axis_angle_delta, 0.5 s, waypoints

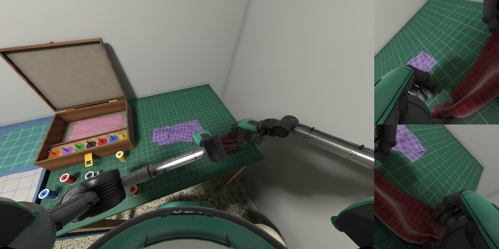R 438 -254 27, 0 2 -100, 85 53 1, 40, tips 14 19 125, 21 75 125, 4 74 125, -12 75 121, -28 77 110. L 382 -82 26, -1 -1 -100, -99 -14 1, 40, tips 15 -19 124, 21 -74 125, 4 -74 125, -12 -75 121, -28 -77 109. Base. Head 0 48. Camera 108 0 550, 61 0 -79, 0 -100 0

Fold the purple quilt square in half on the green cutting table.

right position: 1.5 1.5 6.6; gripper: 4.0; thumb: 0.0 0.0 0.0; index: 0.0 0.0 0.0; middle: 0.0 0.0 0.0; ring: 0.0 0.0 0.0; little: 0.0 0.0 0.0
left position: 1.7 1.3 6.7; rotation: 0.66 -0.57 -0.49 0.7; thumb: 0.0 0.0 0.0; index: 0.0 0.0 0.0; middle: 0.0 0.0 0.0; ring: 0.0 0.0 0.0; little: 0.0 0.0 0.0
